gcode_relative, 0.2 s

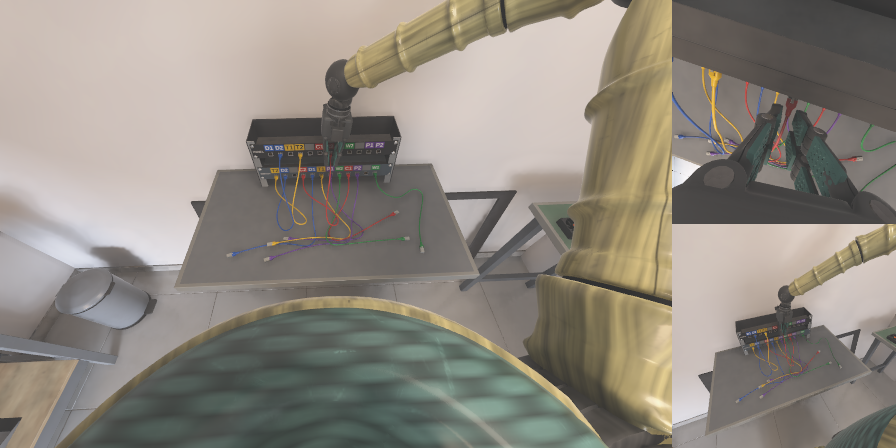R 745 -18 186, 1 14 -99, 1 -99 -14, 17. Base. Head -3 54. Camera 124 -4 675, 59 -3 -81, -5 -100 0

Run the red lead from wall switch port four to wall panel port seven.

G91 G1 X-1.9 Y-0.2 Z0.6
